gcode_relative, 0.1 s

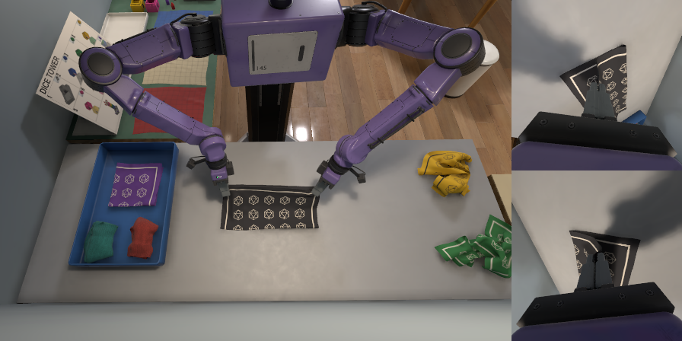R 446 -214 862, 45 9 -89, -89 -6 -45, 6. L 472 106 861, 29 -40 -87, 74 -48 47, 2. Base. Camera 786 -124 1757, -42 2 -91, 8 100 -1

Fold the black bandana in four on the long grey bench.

T1 G91 G1 X-6.0 Y0.4 Z-9.1 A-0.3 B-1.7 C0.9 S2.2
T2 G91 G1 X-5.9 Y0.0 Z-8.9 A0.5 B-1.9 C-1.3 S0.0
